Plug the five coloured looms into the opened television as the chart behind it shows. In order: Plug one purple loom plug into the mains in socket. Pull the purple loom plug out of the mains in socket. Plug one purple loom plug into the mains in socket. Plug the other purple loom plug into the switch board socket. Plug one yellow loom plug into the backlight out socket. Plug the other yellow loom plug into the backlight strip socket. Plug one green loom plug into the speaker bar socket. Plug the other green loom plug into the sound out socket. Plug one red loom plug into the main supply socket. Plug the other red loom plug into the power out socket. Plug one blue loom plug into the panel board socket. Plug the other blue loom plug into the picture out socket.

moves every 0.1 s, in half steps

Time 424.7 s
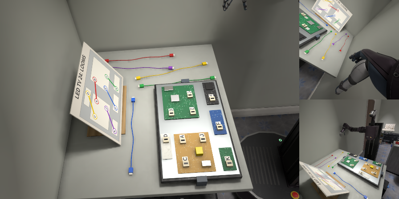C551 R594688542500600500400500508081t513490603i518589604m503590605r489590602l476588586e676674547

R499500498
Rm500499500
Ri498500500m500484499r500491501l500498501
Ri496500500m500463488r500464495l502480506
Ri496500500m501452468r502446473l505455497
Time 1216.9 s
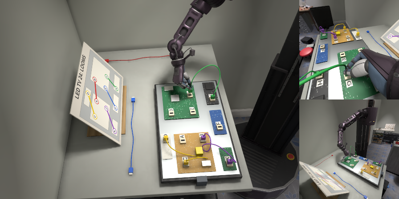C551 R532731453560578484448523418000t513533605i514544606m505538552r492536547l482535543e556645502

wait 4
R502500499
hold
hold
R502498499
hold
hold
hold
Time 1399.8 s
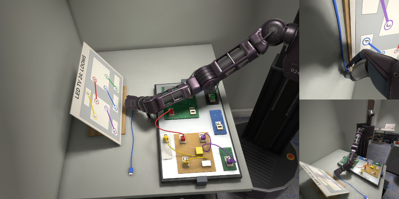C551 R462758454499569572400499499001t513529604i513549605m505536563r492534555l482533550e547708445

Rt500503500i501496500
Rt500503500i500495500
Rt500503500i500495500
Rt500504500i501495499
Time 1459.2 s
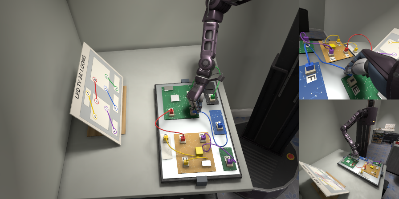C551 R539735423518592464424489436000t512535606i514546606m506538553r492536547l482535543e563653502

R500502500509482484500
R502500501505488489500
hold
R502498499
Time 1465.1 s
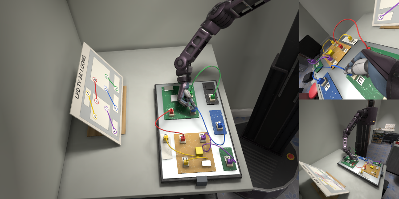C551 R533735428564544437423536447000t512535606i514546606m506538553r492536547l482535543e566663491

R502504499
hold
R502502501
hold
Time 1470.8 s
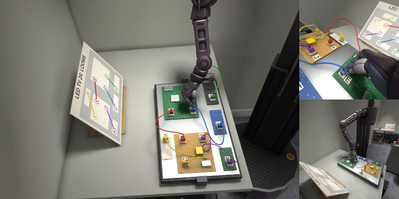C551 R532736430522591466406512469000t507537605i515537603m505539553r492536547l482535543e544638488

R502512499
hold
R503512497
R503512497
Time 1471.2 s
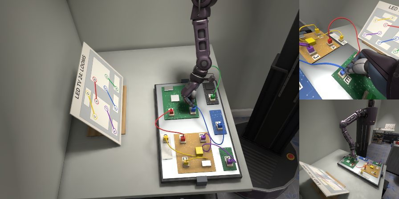C551 R532736430522591466406512469000t507537605i516536603m505539552r492536547l482535543e544638488

hold
hold
hold
hold
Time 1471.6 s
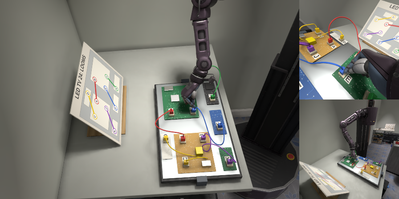C551 R532737430523591466406512469000t507538604i516534602m505539552r492536547l482535543e545638488

hold
Rt506500501i499507503
Rt506498500m500498504r500499503l501499503
Rm500498506r500498505l501498504
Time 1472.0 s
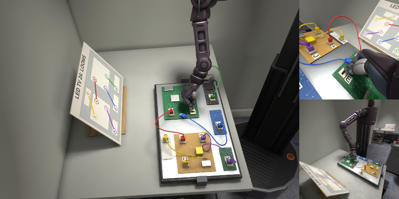C551 R532738430523591467406512469000t507538604i515539604m505537555r492535550l482534545e545639487

Rm500498507r500498506l501498505
Rt506508497i500494497m500499503r500500502l500499502
Rt506503500i499500500m500500499r500501499l500501499
Rt506503499i501500500l500501499
R502498499499498502500t506502499r500500499
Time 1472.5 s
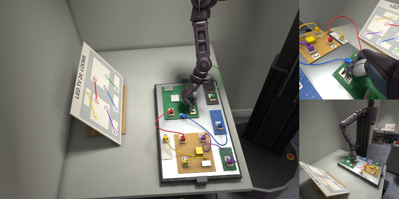C551 R532738430523591466406512469000t507538603i515538604m505537557r492535551l482534546e545639487

R503494497501492511500t505498500i500505501m500500501r500499501
R502490494502488521500t504490501i499513502m500500504r500500502l500499502
R502488494503484526500t504485501i499517502m500500505r500501503l500499503
R502488492503482526500i499517502r500500503l500499503
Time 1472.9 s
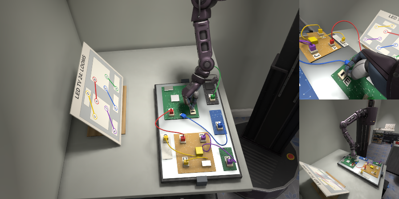C551 R532736429514594469408501462000t510532604i515547605m505537560r492535553l482533548e545639488

R502488494503482526500i499508501
R504490495500482527500
R504490495500484527500t501499500i499500500r500499501
R504490495501484525500
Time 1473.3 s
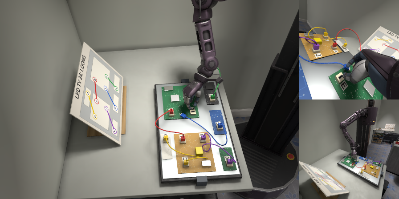C551 R532734428500596470415484450010t511524604i514555606m505537562r492534555l482533550e546640488

R502488494503482526500t501500501
R502488494503482526500t501501501i499500500
R504490495502484528500
R502492494505486526500
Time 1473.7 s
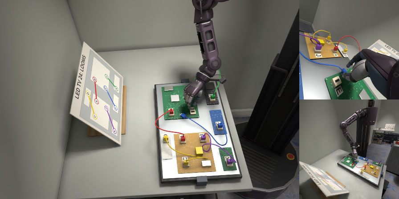C551 R532732427485595471426470440009t512524605i513555606m505537562r492534555l482533550e546641489

R498498491513492519500e494502486
R496502486524500511500
R495504482531506509500
R495506482533506510500
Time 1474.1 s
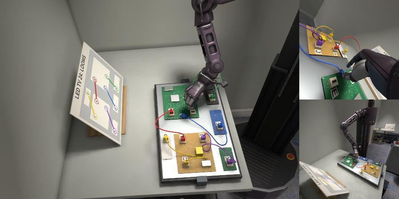C551 R530732426476596485430471434009t513524605i513555606m505537562r492534555l482533550e545642485

R494506484531506509500
R496506484529506509500
R498504487523504507500
R500504487517502505500
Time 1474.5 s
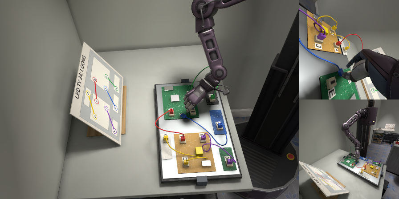C551 R529733423470595504429480432009t513524605i513555606m505537562r492534555l482533550e544644479

R505504483513502504500e521530506
R504502487513502504500e545552537
R499502489515502505500e569570548
R492500498519504508500e578574540
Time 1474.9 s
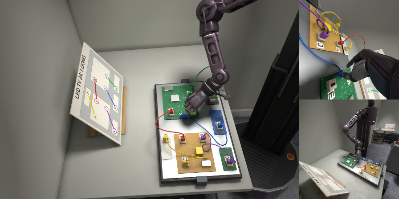C551 R529734421467593514429486431009t513524605i513555606m505537562r492534555l482533550e552654483

R489502501520506508500e566562518
R491504495522506509500e545548491
R492506485526506510500e527538466
R493508481531506509500e522534454
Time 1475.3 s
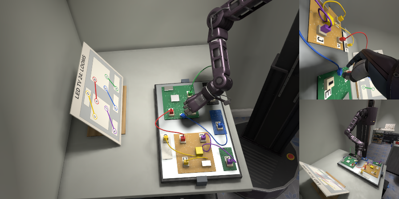C551 R527735421463588531426493433009t513524605i513555606m505537562r492534555l482533550e563665482

R493508481531506509500e523532451
R496504486523504507500e520524460
hold
hold
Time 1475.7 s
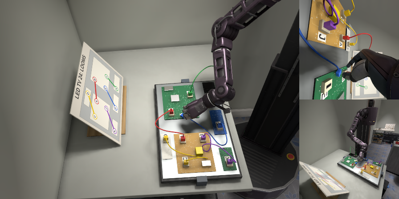C551 R526736419461580545425500434009t513524605i513555606m505537562r492534555l482533550e567669475

R502500501
hold
hold
hold
R503504497
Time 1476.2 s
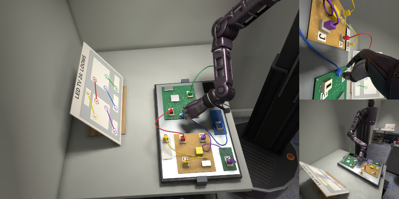C551 R526736419461580545425500434009t513524605i513555606m505537562r492534555l482533550e567669475

R503512497e514512494
R502522499501500502500e525518493
R502526501e530520492
R499526502e526516491
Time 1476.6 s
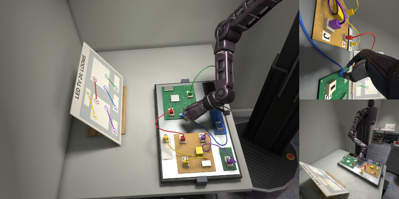C551 R526740419460579546425500434009t513524605i513555606m505537562r492534555l482533550e571673473

R497524503e519512493
R497518503e514510496
R499510502e511508499
Re506504502
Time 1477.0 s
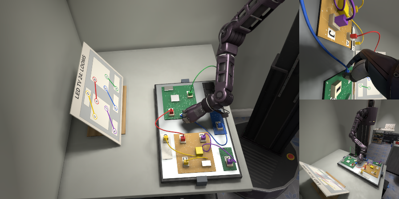C551 R525744419460579546425500434009t513524605i513555606m505537562r492534555l482533550e574675472

hold
hold
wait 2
R500498500t500506500i500494500
R500496500e508502500
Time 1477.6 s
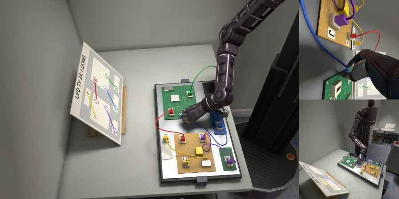C551 R525744419460579546425500434005t513527605i513552606m505537562r492534555l482533550e574675472

Rt500506500i501494500e510504501
Rt500506500i501493500
Rt500505500i501494500
Rt500506500i501493499
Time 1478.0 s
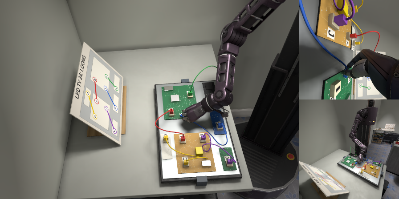C551 R525743419460579546425500434000t513532605i514546606m505537562r492534555l482533550e576675473

Rt500507500i501492498
Rt500508499
Rt500508497i501491497
Rt501516495i503483494m500500498r500500498l500500499
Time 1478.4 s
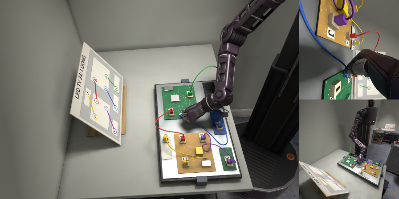C551 R525743419460579546425500434000t513534606i514545606m505537562r492534555l482533550e576675473

Rt502522491i504477490m500500497l501500498
Rt502524490i505477489r500500497
Rm500500497l501501498
Rt502523491r500500498l501500498
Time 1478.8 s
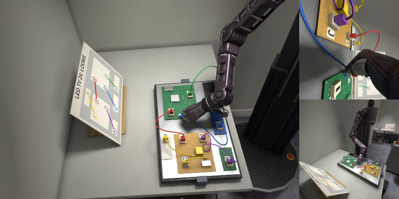C551 R525743419460579546425500434000t513535606i514544606m505537558r492534552l483533547e576675473

Rm500500497r500500498
Rr500500498l500500498
Rm500500497r500500498l500500498
R502490501494500498500r500500498
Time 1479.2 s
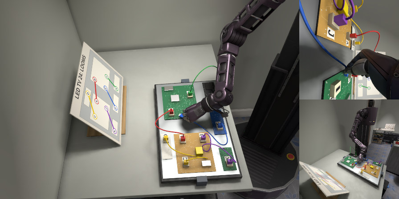C551 R525743419460580545425500434000t513535606i514544606m505537555r492534550l483533545e576675473

R504474501481498494500m500500498r500500498l500500498
R505466504471498491500m500501498
R508474509469496491500r499501499l500501499
R509484511469494491500
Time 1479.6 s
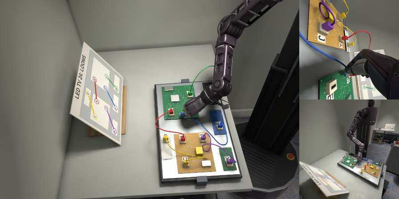C551 R526738420464589528426491433000t513535606i514544606m505538553r492534548l482534543e574672482

R509488511469492491500r500501499
R509488511469494491500r500501499l500501499
R509488511471494491500
R509488511469494493500r500501499
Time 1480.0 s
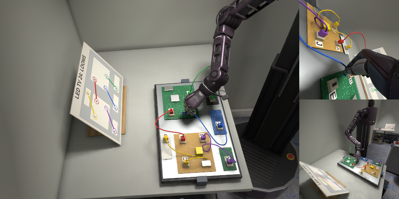C551 R528736422470595507428482433000t512535606i514545606m505538553r492535547l482535543e574668492

R509490511469492493500
R509490513469492491500r500501499
R509490511471494491500
R507490511471494491500e517490528
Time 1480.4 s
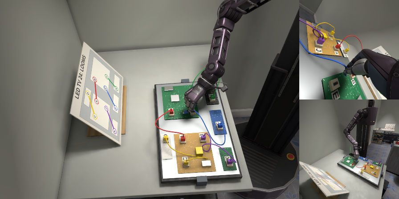C551 R530734424476596485430472435000t512535606i514545606m505538553r492536547l482535542e576665500

R507490511469494491500e520492525
R507494511474498488500e506490521
R506498508483504480500e484482512
R501498504489508474500e463472505
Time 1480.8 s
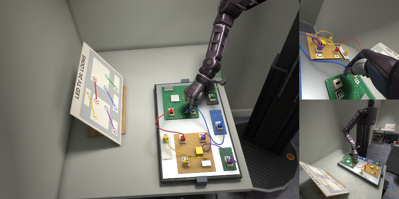C551 R531733426487594469426470439000t512535606i514545606m505538553r492536547l482535542e577662504

R499498502492510472500
R501500502492510472500e458470500
R503500505492510472500
R501498504494508473500
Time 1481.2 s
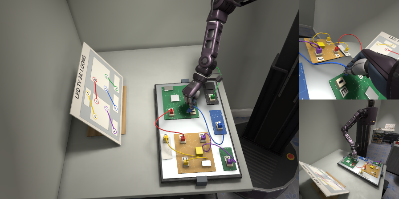C551 R532733427505593463417484447000t512535606i514545606m505538553r492536547l482535542e567655504

R501498504494508473500e462470495
R501500504494510473500
R501500504492510472500
R503500505492510470500e473476494
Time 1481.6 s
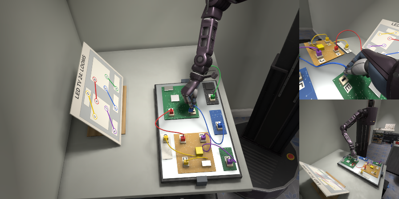C551 R532733427518589458412496453000t512535606i514545606m505538553r492536547l482535542e563651504

R503500505494508473500
R501500504494510473500
R503502505492510472500
R501500502494508477500
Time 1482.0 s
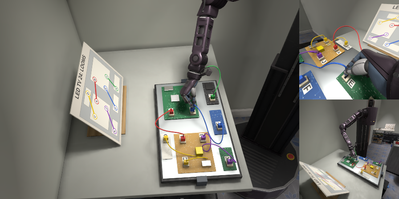C551 R533733429532581452410512459000t512535606i514545606m505538553r492536547l482535542e558647502

R502500501
hold
hold
hold
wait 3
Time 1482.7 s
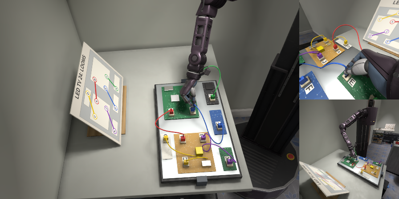C551 R533733429534581452410514459000t512535606i514545606m505538553r492536547l482535542e557647502

R503500497502502499500
R503500497507504496500
R504500495510506495500
R501500496512508495500
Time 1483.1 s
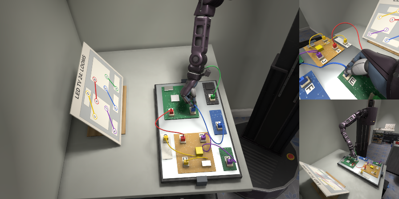C551 R533733428535582454409518463000t512535606i514545606m505538553r492536547l482535542e554644499

R504500495512506495500
R503500497512506495500
R503500497512506495500
R500500500512506495500
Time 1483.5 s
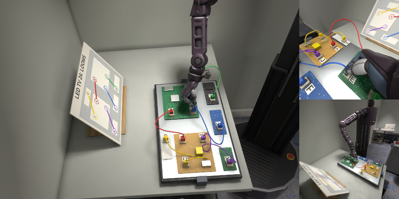C551 R534733428536584459408524469000t512535606i514545606m505538553r492536547l482535542e547638493

R499500502507504498500
hold
R504500501502500501500
hold
